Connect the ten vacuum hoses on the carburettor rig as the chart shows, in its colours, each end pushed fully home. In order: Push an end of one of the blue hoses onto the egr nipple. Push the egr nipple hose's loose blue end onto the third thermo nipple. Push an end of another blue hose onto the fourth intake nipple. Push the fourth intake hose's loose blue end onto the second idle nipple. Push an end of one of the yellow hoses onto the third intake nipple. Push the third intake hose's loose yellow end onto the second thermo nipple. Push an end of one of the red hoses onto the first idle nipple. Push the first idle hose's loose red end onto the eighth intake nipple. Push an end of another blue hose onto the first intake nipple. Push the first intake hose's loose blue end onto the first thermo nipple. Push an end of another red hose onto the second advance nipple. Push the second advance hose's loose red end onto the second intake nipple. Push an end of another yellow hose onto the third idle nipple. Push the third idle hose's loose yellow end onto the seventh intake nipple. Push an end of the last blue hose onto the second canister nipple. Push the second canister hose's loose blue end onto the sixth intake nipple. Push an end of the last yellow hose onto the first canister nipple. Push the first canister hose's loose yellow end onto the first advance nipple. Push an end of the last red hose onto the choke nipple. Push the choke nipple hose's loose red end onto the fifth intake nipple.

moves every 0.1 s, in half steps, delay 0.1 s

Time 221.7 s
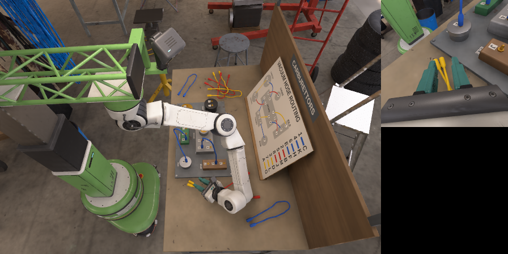C557 R486769337433550555564500577030e516695373

hold
hold
hold
hold
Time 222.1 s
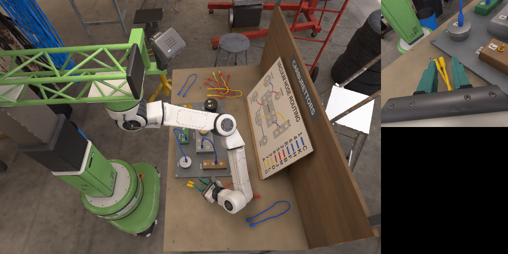C557 R486769337433550555564500577030e516695373

hold
hold
hold
hold
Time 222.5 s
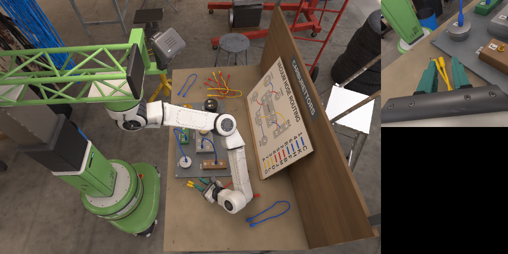C557 R486769337433550555564500577030e516695373

hold
hold
hold
hold
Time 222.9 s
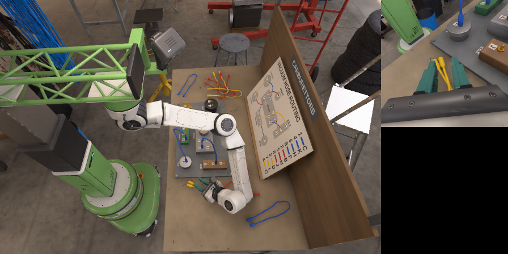C557 R486769337433550555564500577030e516695373

hold
hold
hold
hold
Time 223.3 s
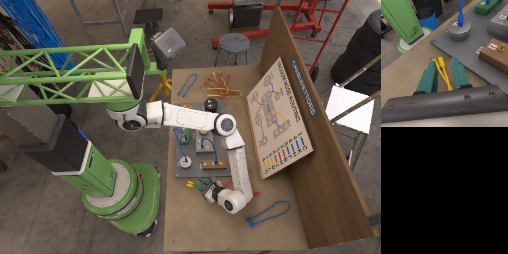C557 R486769337433550555564500577030e516695373

hold
R516498489495498492492
R534496476489496484500
R537496474485496479500
